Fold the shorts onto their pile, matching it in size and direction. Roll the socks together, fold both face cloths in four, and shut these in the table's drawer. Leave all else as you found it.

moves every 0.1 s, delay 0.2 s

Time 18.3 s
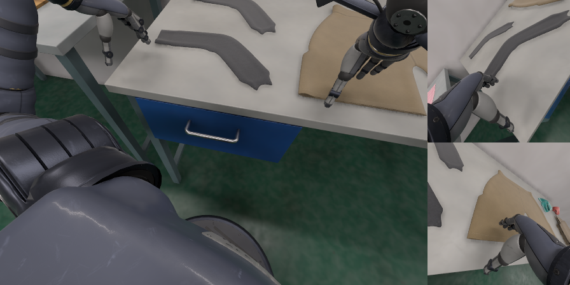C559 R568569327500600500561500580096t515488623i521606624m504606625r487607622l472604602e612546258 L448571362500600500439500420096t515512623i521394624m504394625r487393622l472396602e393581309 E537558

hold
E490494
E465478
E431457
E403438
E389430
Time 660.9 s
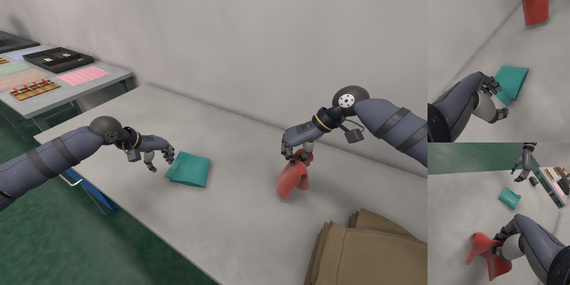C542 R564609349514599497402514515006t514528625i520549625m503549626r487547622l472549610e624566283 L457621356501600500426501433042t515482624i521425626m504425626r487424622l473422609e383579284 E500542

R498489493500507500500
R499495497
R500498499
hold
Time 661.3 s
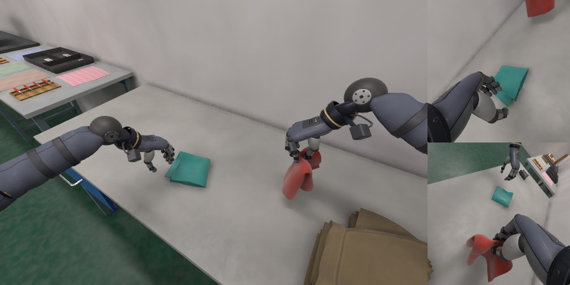C542 R564601345513599495406514532006t513528625i520549625m503549626r487547622l472549610e627563280 L457621357501600500426501433042t515482624i521425626m504425626r487424622l473422609e383579284 E500542

hold
hold
hold
hold
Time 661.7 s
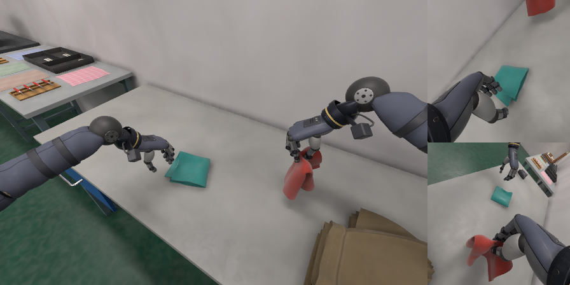C542 R564600344513599495407514534006t513528625i520549625m503549626r487547622l472549610e627563279 L457621356500600500426501433042t515482624i521425626m504425626r487424622l473422609e383579284 E500542

hold
hold
hold
hold
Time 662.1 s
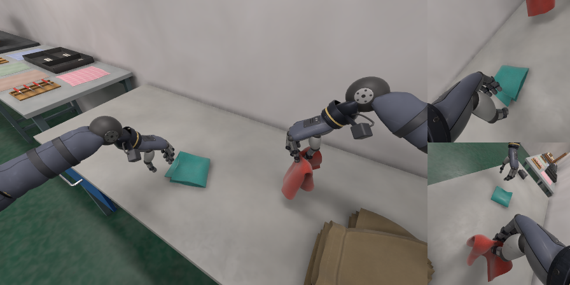C542 R564600344513599495407514534006t513528625i520549625m503549626r487547622l472549610e627563279 L457621356500600500426501433042t515482624i521425626m504425626r487424622l473422609e383579284 E500542

hold
hold
hold
hold
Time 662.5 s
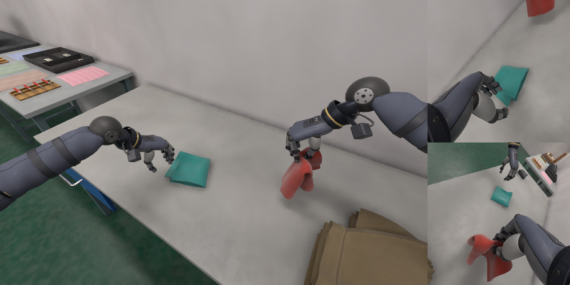C542 R564600344513599495407514534006t513528625i520549625m503549626r487547622l472549610e627563279 L457621356500600500426501433042t515482624i521425626m504425626r487424622l473422609e383579284 E500542

hold
hold
hold
hold
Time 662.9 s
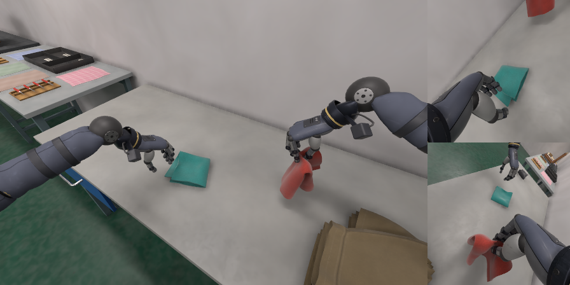C542 R564600344513599495407514534006t513528625i520549625m503549626r487547622l472549610e627563279 L457621356500600500426501433042t515482624i521425626m504425626r487424622l473422609e383579284 E500542

hold
R499497500499503498500
R499494500497506495500
R498492500496508492500
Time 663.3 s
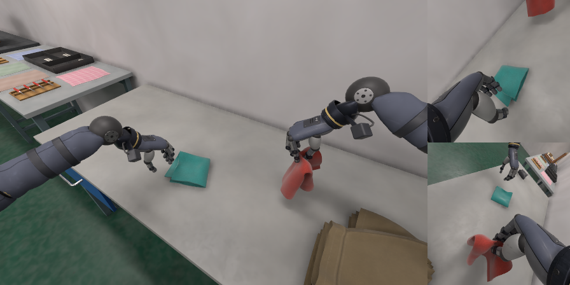C542 R564600344513599495407514534006t513528625i520549625m503549626r487547622l472549610e627563279 L457621356500600500426501433042t515482624i521425626m504425626r487424622l473422609e383579284 E500542

R498490500495510489500
R498489499494511489500
R498489499494511489500
R499491499496509491500
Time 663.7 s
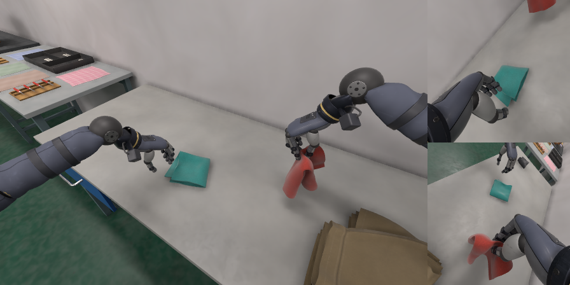C542 R563596344523596487414526543006t513528625i520548625m503548626r487547622l472549610e625560284 L457621356500600500426501433042t515482624i521425626m504425626r487424622l473422609e383579284 E500542

R500494500497506494500
hold
R500499500
R500500499500500499500
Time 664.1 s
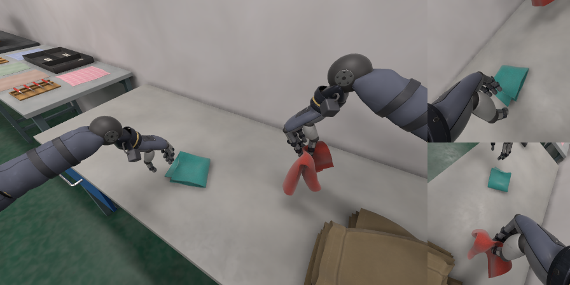C542 R563592343533592477424540552005t512528625i520548625m503548626r487547622l472549610e621557289 L457621356500600500426501433042t515482624i521425626m504425626r487424622l473422609e383579284 E500542

hold
hold
B500500504
B501500510
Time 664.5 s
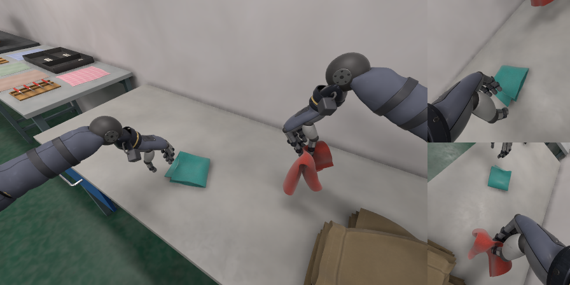C542 R563592343534591476425541552005t512528625i520548625m503548626r487547622l472549610e620557289 L457621356500600500426501433042t515482624i521425626m504425626r487424622l473422609e383579284 E500542

B503500518
B504500525
R498500501 B504500532
L499500500 B505500539
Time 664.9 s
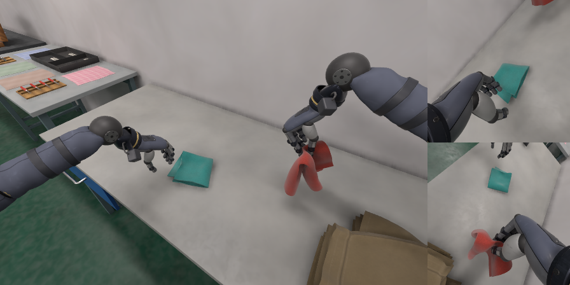C542 R563592343534591477425541552005t512528625i520548625m503548626r487547622l472549610e619557291 L457621357500600500426501433042t515482624i521425626m504425626r487424622l473422609e382579284 E500542

R499499500 B506500545
L498500499 B507500550
B507500556
R499500500 B508500561
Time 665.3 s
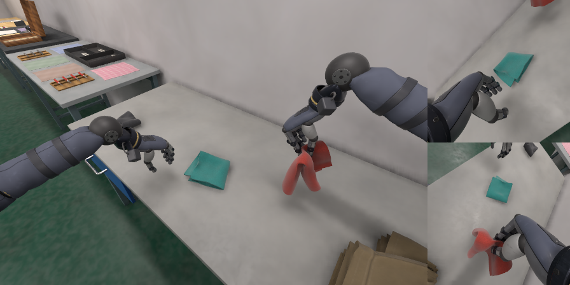C542 R563592343534591477425541552005t513528625i520548625m503548626r487547622l472549610e620557290 L457621357500600500426501433042t515482624i521425626m504425626r487424622l473422609e383579284 E500542

B509501566
B509501570
B510501573
R499499500 B510501576
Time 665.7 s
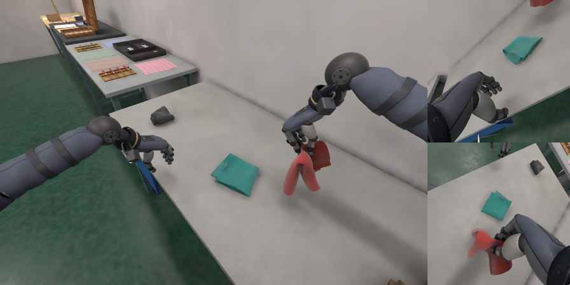C542 R563592343534591477425541552005t514528625i520548625m503548626r487547622l472549610e620557290 L457621356500600500426501433042t515482624i521425626m504425626r487424622l473422609e383579284 E500542

Re500496501 B510501578
B511501580
Ri500490496 B511501581
L499500500 B511501582
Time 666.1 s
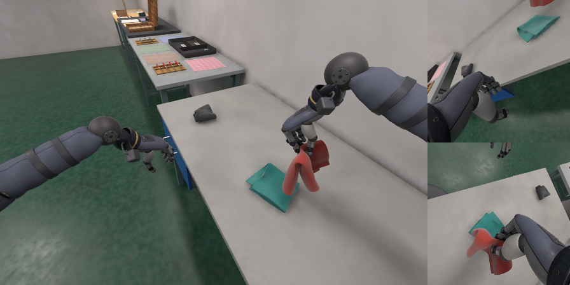C542 R563592343534591476425541552005t515528625i520548625m503548626r487547622l472549610e620556289 L457621356500600500426501433042t515482624i521425626m504425626r487424622l473422609e383579284 E500542

B511501582
B511501581
B510501579
B510501577
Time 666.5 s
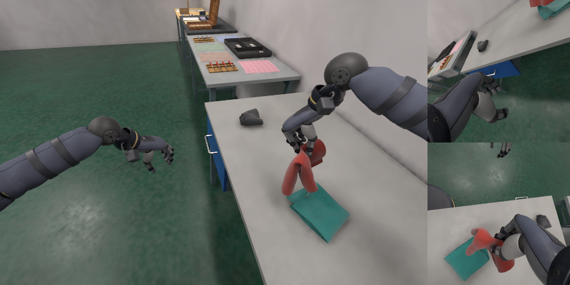C542 R563592343534591476425541552005t516528626i522548625m503548626r487547622l472549610e618556294 L456621356500600500426501433042t515482624i521425626m504425626r487424622l473422609e381579280 E500542

R500500499 B510501574
B510501571
Rt500524492 B509501567
B508501563
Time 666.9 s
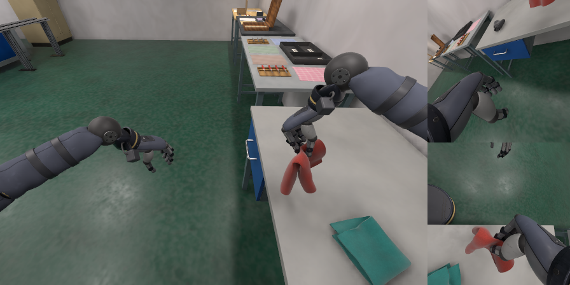C542 R563592343534591476425541552005t517528626i522548625m503548626r487547622l472549610e620556290 L457621356501600500426501433042t515482624i521425626m504425626r487424622l473422609e383579284 E500542

B508501558
R501499499 L501499499 B507501552
L501500500 B506501546
B505501541
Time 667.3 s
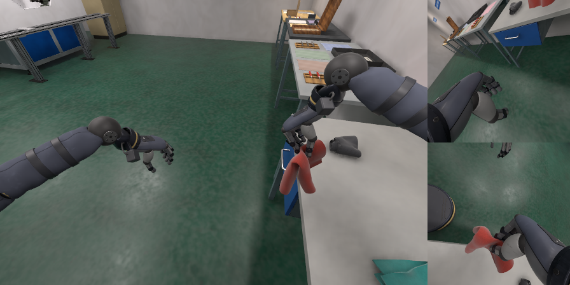C542 R563592343534591476425541552004t518529625i522549625m503548626r487547621l472549610e620556290 L457621356501600500426501433042t515482624i521425626m504425626r487424622l473422609e383579284 E500542

B504501535
L501499500 B504501528
R501500499 B503500520
L501500500 B502500513
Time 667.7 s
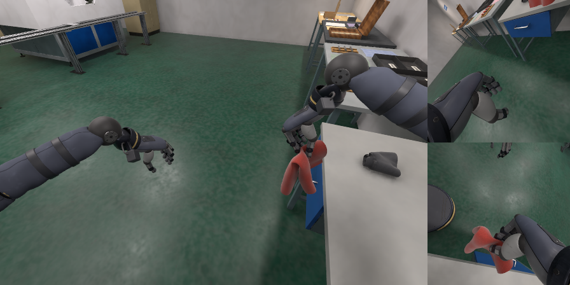C542 R563592343534591476425541552004t519529625i522549625m503548626r487547621l472549610e620556289 L457621356501600500426501433042t515482624i521425626m504425626r487424622l473422609e383579284 E500542

R502500499 L502500500 B501500507
B504500502
B513500500
B526500499
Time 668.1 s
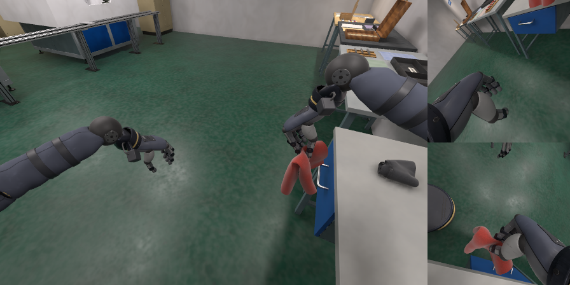C542 R563592343534591476425541552004t519529625i522549625m503548626r487547621l472549610e620556289 L457621356501600500426501433042t515482624i521425626m504425626r487424622l473422609e383579284 E500542

B538500497
B548500496
B555500496
B560500497
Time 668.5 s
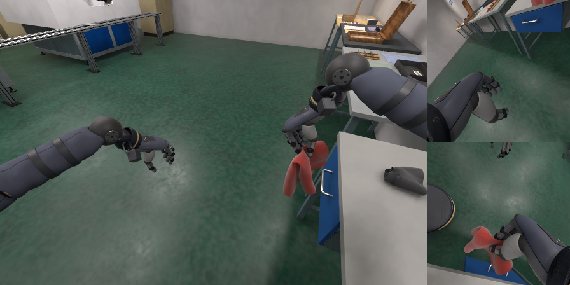C542 R563592343534591477425541552004t519529625i522549625m503548626r487547621l472549610e621556290 L457621357501600501426501433042t515482624i521425626m504425626r487424622l473422609e383579285 E500542

B563500498
B562500498
B558500498
B553500499
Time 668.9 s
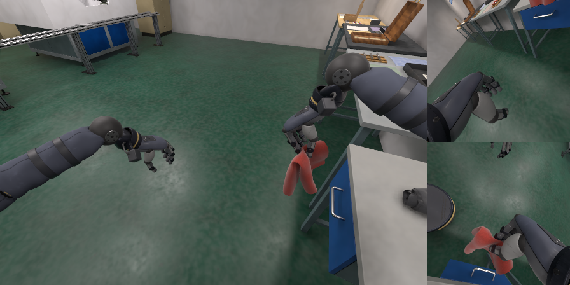C542 R563592343534591477425541552004t519529625i522549625m503548626r487547621l472549610e620556293 L457621357500600501426501433042t515482624i521425626m504425626r487424622l473422609e383579288 E500542

B545500499
B535500499
B523500499
B510500499
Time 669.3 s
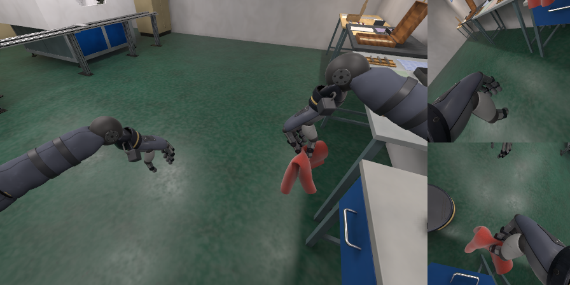C542 R563593343534591476425541552004t519529625i522549625m503548626r487547621l472549610e620556288 L457622356500600500426500433042t515482624i521425626m504425626r487424622l473422609e383579283 E500542

B502500497
B501500491
B503500481
B505500470
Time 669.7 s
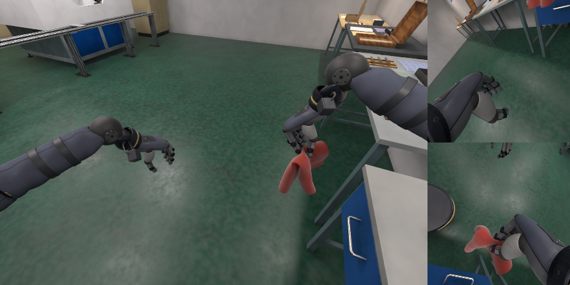C542 R563593343534591476425541552004t519529625i522549625m503548626r487547621l472549610e620556289 L457622356501600500426500433042t515482624i521425626m504425626r487424622l473422609e383579284 E500542

R502501502 B506499461
L502500500 B507499452
B509499445
L501499499 B510499439
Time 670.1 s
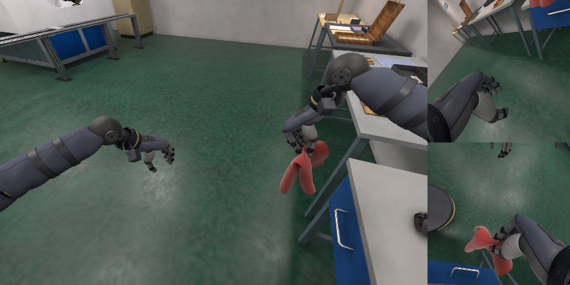C542 R564593343534591476425541552004t519529625i522549625m503548626r487547621l472549610e621556289 L457622356501600500426501433042t515482624i521425626m504425626r487424622l473422609e384579284 E500542

R500501500 B511499433
R501501500 L501500501 B511499429
B512499425
B513499422
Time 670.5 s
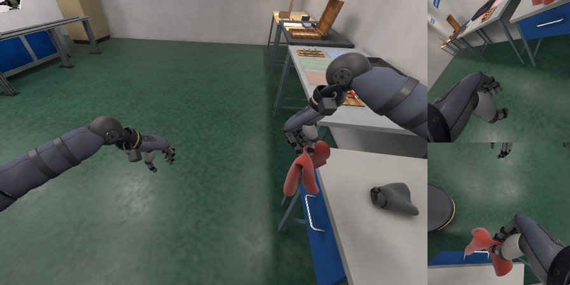C542 R564592343534591477425541552004t518529625i522549625m503548626r487547621l472549610e621556289 L458621357501600500426501433042t515482624i521425626m504425626r487424622l473422609e384579284 E500542

B513499421
B512499421
B512499422
B512499424
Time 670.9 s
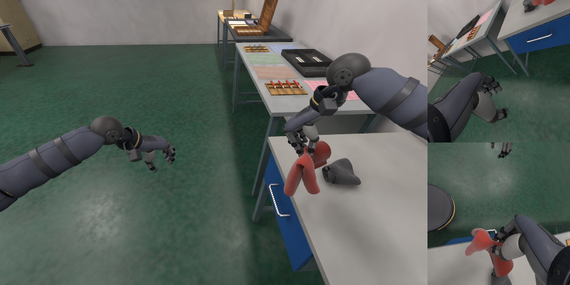C542 R564592343534591476425541552004t517529625i522549625m503548626r487547621l472549610e621556289 L458621357501600500426501433042t515482624i521425626m504425626r487424622l473422609e384579284 E500542

B512499428
B511499433
B510499439
B509499445
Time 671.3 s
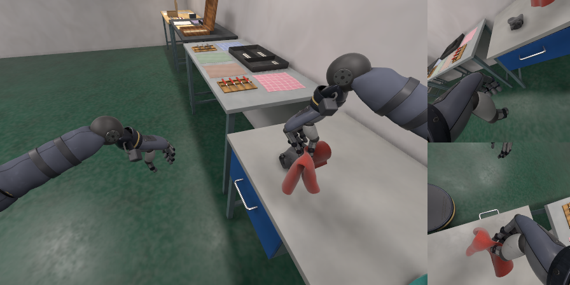C542 R564593343534591476425541552005t516529625i522549625m503548626r487547621l472549610e623556286 L458621357500600500426501433042t515482624i521425626m504425626r487424622l473422609e385579288 E500542

R499499499 B507499452
L499500499 B506499461
B505499470
R498499500 B504499479
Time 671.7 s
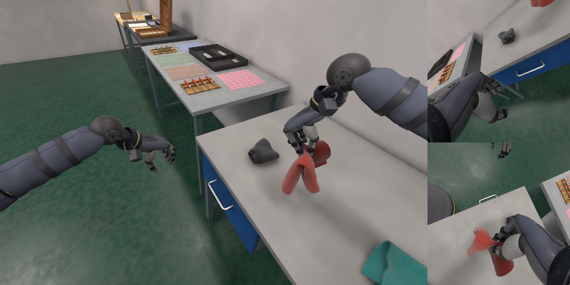C542 R564593343534591476425541552005t515529625i522549625m503548626r487547621l472549610e621556289 L458621357500600500426500433042t515482624i521425626m504425626r487424622l473422609e383579284 E500542

L498500500 B502499488
hold
hold
hold
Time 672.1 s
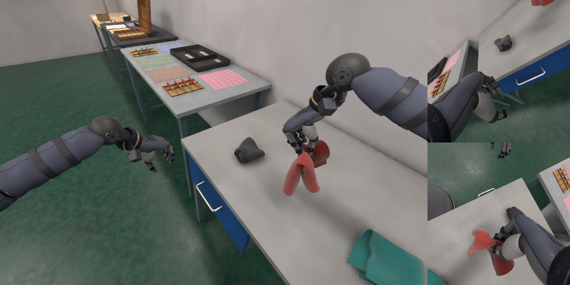C542 R563592343534591476425541552005t515529625i522549625m503548626r487547621l472549610e620556289 L457621356500600500426500433042t515482624i521425626m504425626r487424622l473422609e383579284 E500542

hold
hold
hold
hold
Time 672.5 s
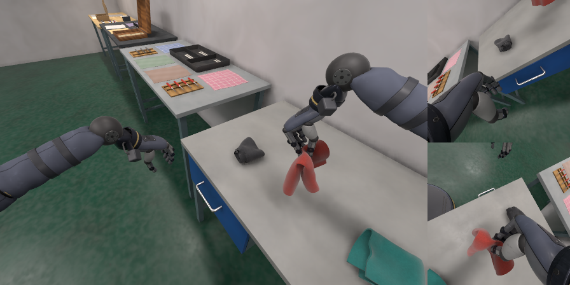C542 R563592343534591477425541552005t515529625i522549625m503548626r487547621l472549610e621556289 L457621357501600500426501433042t515482624i521425626m504425626r487424622l473422609e383579284 E500542

hold
hold
hold
hold
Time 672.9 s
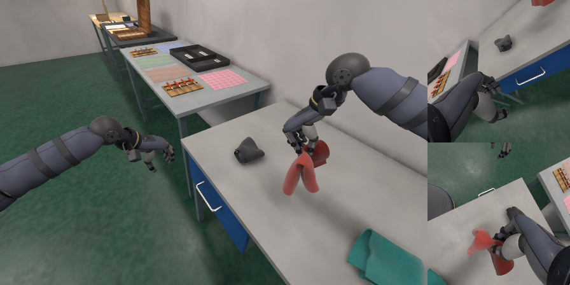C542 R563592343534591477425541552005t515529625i522549625m503548626r487547621l472549610e621556289 L457621357501600500426501433042t515482624i521425626m504425626r487424622l473422609e383579284 E500542

hold
hold
hold
hold
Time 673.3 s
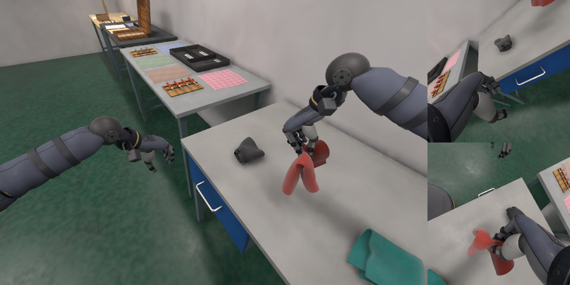C542 R563592343534591477425541552005t515529625i522549625m503548626r487547621l472549610e620556289 L457621357500600500426501433042t515482624i521425626m504425626r487424622l473422609e383579284 E500542

hold
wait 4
L502504496502501498500
L504509492504501495500
L506514487507502491500
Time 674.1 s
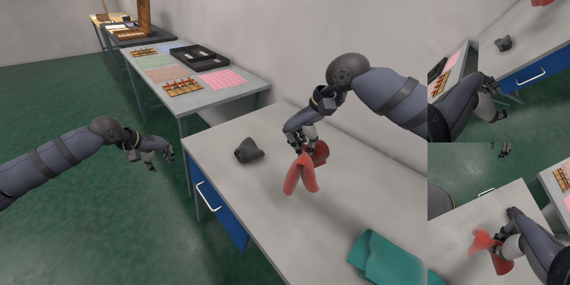C542 R563592343534591477425541552005t515529625i522549625m503548626r487547621l472549610e621556289 L457621357500600500426501433042t515482624i521425626m504425626r487424622l473422609e383579284 E500542

L507517485509503489500
L508520485510503488500
L509521485510502488500
L509523486509502488500
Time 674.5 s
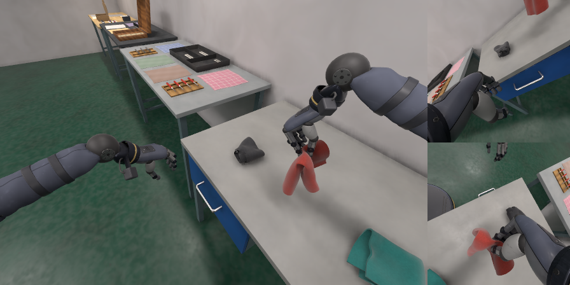C542 R563592343534591476425541552005t515529625i522549625m503548626r487547621l472549610e620556289 L460626353510599508424513436042t515482624i521425626m504425626r487424622l473422609e379583276 E500542

L510523488509503488500
L508523490509503489500
L508522491508503489500
L510523493508502490500e512535481
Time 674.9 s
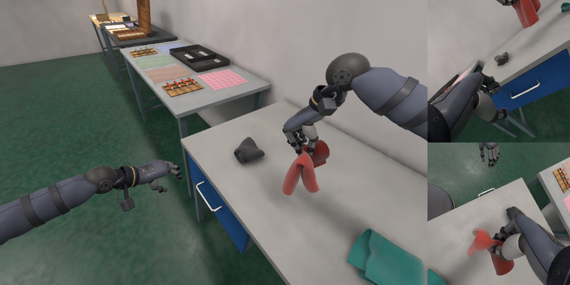C542 R563592343534591477425541552005t515529625i522549625m503548626r487547621l472549610e621556289 L465637347531592523427539444042t515482624i521425626m504425626r487424622l473422609e377588267 E500542

L513526497508502490500
L516529498508503489500
L520529501508502489500
L522529503507502490500
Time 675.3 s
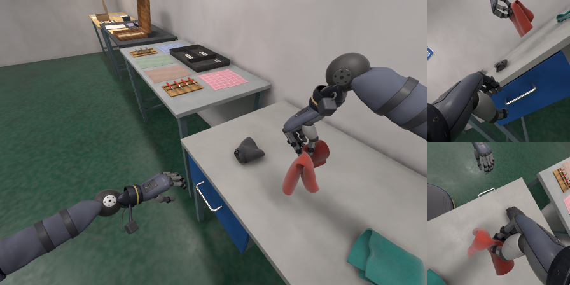C542 R563592343534591477425541552005t515529625i522549625m503548626r487547621l472549610e621556289 L471647344546583532433556452042t515482624i521425626m504425626r487424622l473422609e382603259 E500542

L523528506507502491500
L521525506507502492500
L516519504505501494500
L510511503503501497500
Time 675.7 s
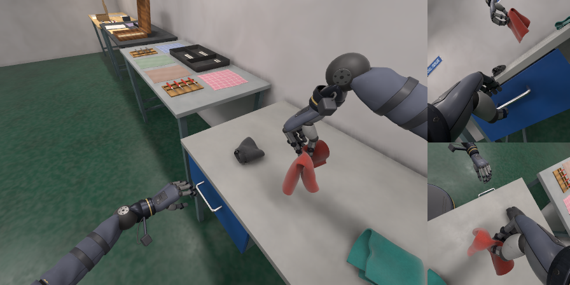C542 R563592343534591477425541552005t515529625i522549625m503548626r487547621l472549610e621556289 L480659346560570539442571461042t515482624i521425626m504425626r487424622l473422609e405626250 E500542

hold
L501500500
L501500500
hold
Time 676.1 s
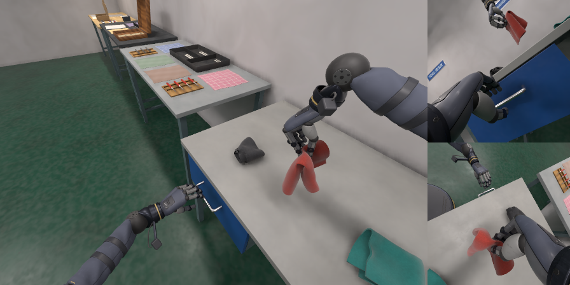C542 R563592343534591477425541552005t515529625i522549625m503548626r487547621l472549610e620556289 L485665347565564541446577466042t515482624i521425626m504425626r487424622l473422609e415631251 E500542

L501501501
L503502502e501499504
L506505504e504500507
L508508506
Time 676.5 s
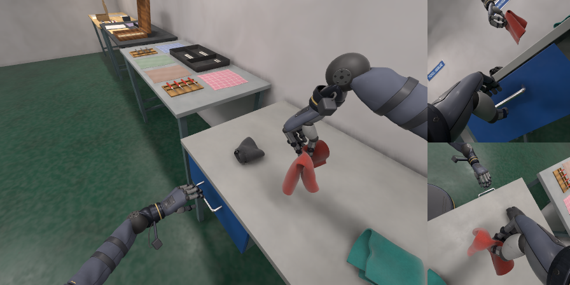C542 R563592343534591477425541552005t515529625i522549625m503548626r487547621l472549610e620556289 L486665347565564541446577466042t515482624i521425626m504425626r487424622l473422609e415631251 E500542

L511510507
L512510508
L510509507
L507507505
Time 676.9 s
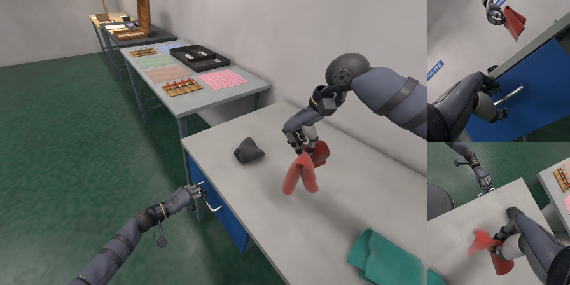C542 R563592343534591477425541552005t515529625i522549625m503548626r487547621l472549610e621556289 L489668349565564541446577466042t515482624i521425626m504425626r487424622l473422609e419632254 E500542

L504504503
hold
L500500500
hold
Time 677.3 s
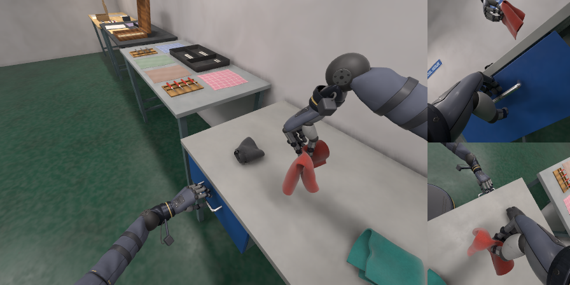C542 R563592343534591477425541552005t515529625i522549625m503548626r487547621l472549610e620556289 L493671352565564541446577466042t515482624i521425626m504425626r487424622l473422609e424632257 E500542

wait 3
L501500500
L501500501
hold
L500500500
hold
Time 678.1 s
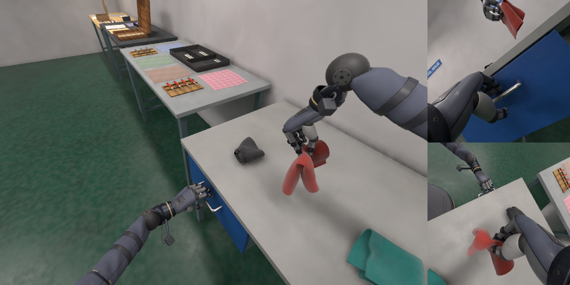C542 R563592343534591477425541552005t515529625i522549625m503548626r487547621l472549610e621556289 L493671352565564541446577466042t515482624i521425626m504425626r487424622l473422609e424632257 E500542

Lt500496500i500505500m500504500r500503500l500502500
Lt500494500i500507500m500506500r500505500l500504500
Li500507500m500506500r500505500
Lt500495500i500507500m500506500r500505500l500504500
Lt500496500i500507500m500506500r500505500l500504500
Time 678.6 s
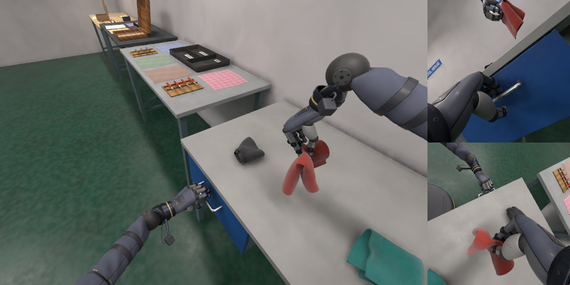C542 R563592343534591477425541552005t515529625i522549625m503548626r487547621l472549610e620556289 L493671352565564541446577466033t515478624i521430626m504429626r487428622l473425609e424632257 E500542

Lt500496500i500507500m500506500r500505500l500504500
Lt500496500i500508500m500506500r500505500l500505500
Lt500495500i500507499m500506499r500505500l500505500
Lt500495500i500508499m500506499r500505500l500505500
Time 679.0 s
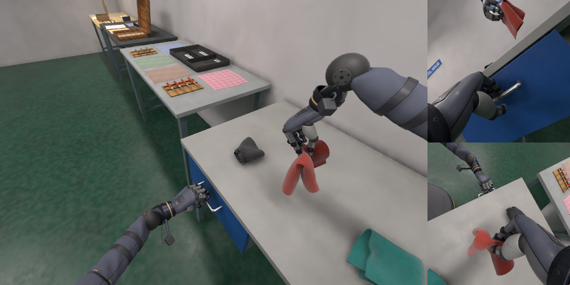C542 R563592343534591477425541552005t515529625i522549625m503548626r487547621l472549610e621556289 L493671352565564541446577466020t515473624i521439626m504437626r487434622l473430609e424632257 E500542

Lt500495500i500503499m500506500r500505500l500505500
Lt500495500m500505500r500505500l500505500
Lt499495500m501500500r500505500l500505500
Lt499495500m500499500r500501500l500506500
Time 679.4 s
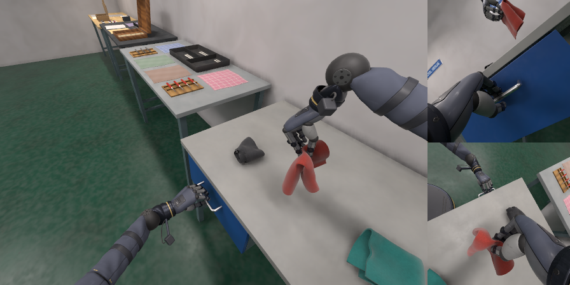C542 R563592343534591477425541552005t515529625i522549625m503548626r487547621l472549610e620556289 L493671353565564541446577466010t516468625i521443626m504443625r487440622l473435609e424632257 E500542

Lt500495500l500506500
Lt500495500l500506500
Lt501494498i499504499m500503499r500502499l500505500
Lt502479491i499512495m500507497r501504498l501502499
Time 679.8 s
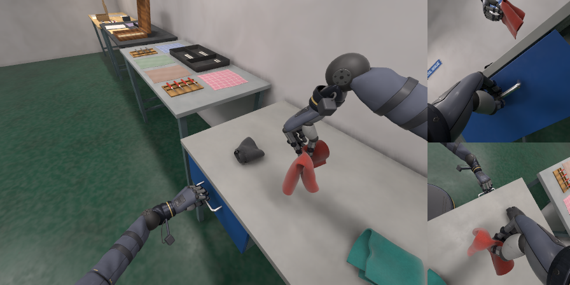C542 R563592343534591477425541552005t515529625i522549625m503548626r487547621l472549610e620556289 L493671353565564541446577466004t515462625i521443626m504443626r487441622l472443610e424632258 E500542

Lt505466482i498520491m501510495r501506498l501504499
Lt506462477i499522489m501511494r501506498
Lt505463478m501510495l501504499
L499499498499500499500r500506498l501505498
Li499521490l502506498
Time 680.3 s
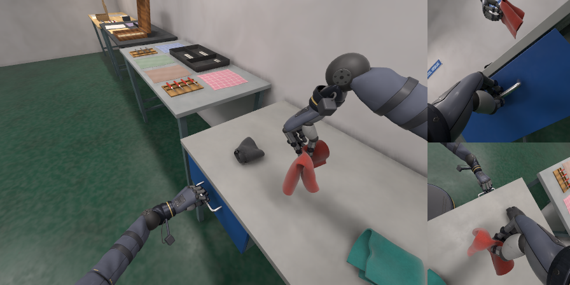C542 R563593343534591476425541552005t515529625i522549625m503548626r487547621l472549610e620556289 L493672353564564542445576466000t516459624i525446625m504446624r488443622l473444610e424632257 E500542

Lm500508496
hold
hold
hold
